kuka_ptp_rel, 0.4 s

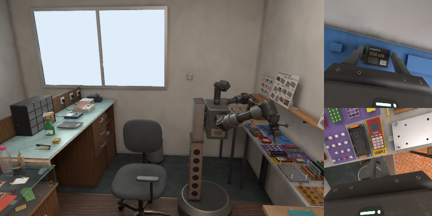R joints 136 43 -124 128 -67 10 -10, 476 -299 1014, 25 0 -97, 0 -100 -1, 13. L joints 99 27 -118 73 -45 -13 -42, 760 268 879, 59 0 -81, 0 -100 0, 78. Torso joints 662. Base. Camera -318 -1877 1754, -7 96 -29, 100 7 0

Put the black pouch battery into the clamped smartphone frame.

R: PTP_REL {A1 0.03, A2 0.02, A3 0.01, A4 0.05, A5 -0.01, A6 -0.01, A7 0.03}
L: PTP_REL {A1 0.26, A2 0.00, A3 0.08, A4 0.06, A5 -0.29, A6 0.12, A7 0.05}
L: GRIP(63.0)
